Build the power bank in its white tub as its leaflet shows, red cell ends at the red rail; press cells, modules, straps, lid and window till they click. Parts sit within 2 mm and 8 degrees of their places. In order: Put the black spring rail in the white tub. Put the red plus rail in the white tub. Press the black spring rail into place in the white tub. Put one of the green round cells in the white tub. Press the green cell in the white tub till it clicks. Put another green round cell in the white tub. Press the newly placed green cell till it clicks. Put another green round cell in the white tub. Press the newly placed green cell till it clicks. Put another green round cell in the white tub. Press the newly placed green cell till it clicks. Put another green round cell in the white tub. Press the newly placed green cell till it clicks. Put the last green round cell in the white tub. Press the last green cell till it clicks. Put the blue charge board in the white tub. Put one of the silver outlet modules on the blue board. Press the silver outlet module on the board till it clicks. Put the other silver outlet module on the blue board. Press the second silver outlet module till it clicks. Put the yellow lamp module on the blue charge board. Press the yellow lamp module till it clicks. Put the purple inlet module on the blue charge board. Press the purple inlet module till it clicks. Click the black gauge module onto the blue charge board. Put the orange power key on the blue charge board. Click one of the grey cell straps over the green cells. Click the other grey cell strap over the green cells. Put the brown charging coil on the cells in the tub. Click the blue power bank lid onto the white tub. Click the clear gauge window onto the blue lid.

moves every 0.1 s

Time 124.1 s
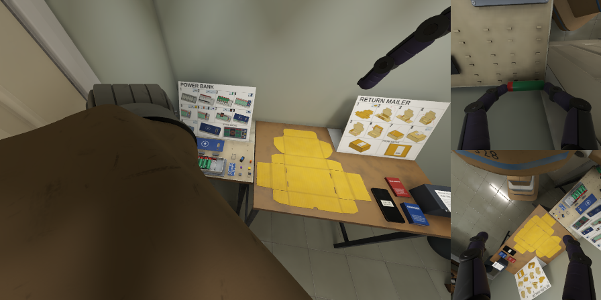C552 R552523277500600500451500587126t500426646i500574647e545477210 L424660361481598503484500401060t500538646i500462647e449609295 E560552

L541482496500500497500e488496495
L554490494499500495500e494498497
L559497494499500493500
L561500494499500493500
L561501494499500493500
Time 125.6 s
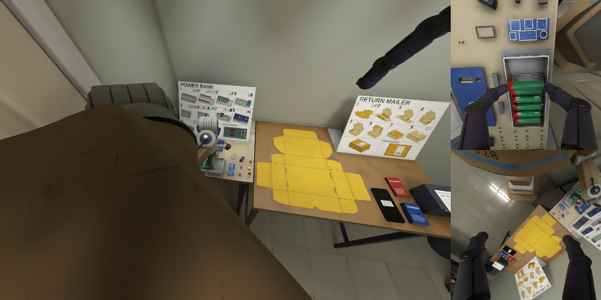C552 R552523277500600500451500587126t500426646i500574647e545477210 L487659355500600500484500401060t500538646i500462647e456611298 E560552

hold
hold
hold
L497500498502500500500
L496502498503500500500
L497505498
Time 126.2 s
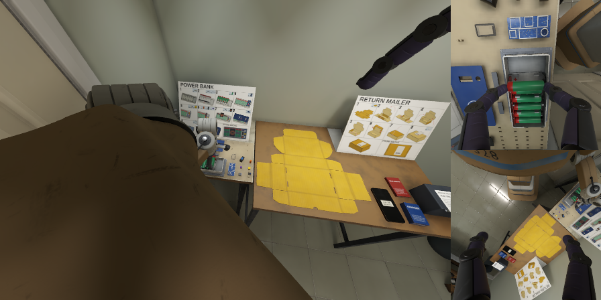C552 R552523277500600500451500587126t500426646i500574647e545477210 L486659355500600502484502401060t500538646i500462647e456611296 E560552

L499507498t500493499i500511499
L500504499t500498500i500504500
Lt500501500i500499500
Lt500503500i500497500
Lt500503500i500497500
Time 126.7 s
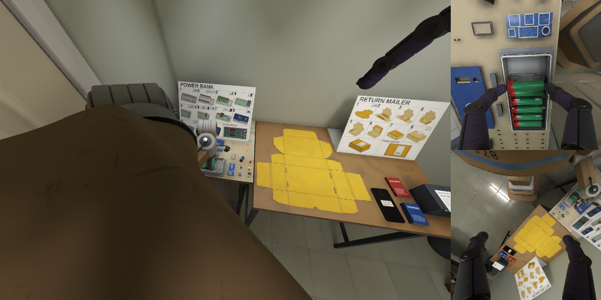C552 R552523277500600500451500587126t500426646i500574647e545477210 L486662355500600502484502401065t500541646i500459647e457611295 E560552

hold
Li500499500
Lt500501500
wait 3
L500497499t500494500i500506500
Lt500488500i500512500
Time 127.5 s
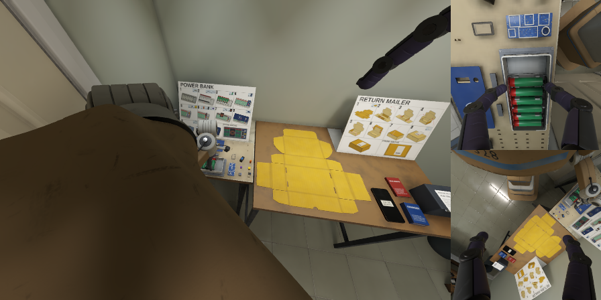C552 R552523277500600500451500587126t500426646i500574647e545477210 L486661355500600502484502401062t500539646i500461647e457611295 E560552

Lt500488500i500512500
L499498498t500493499i500510498
Lt500497500i500504500
Li500501500
L500499499
L500501500499500500500
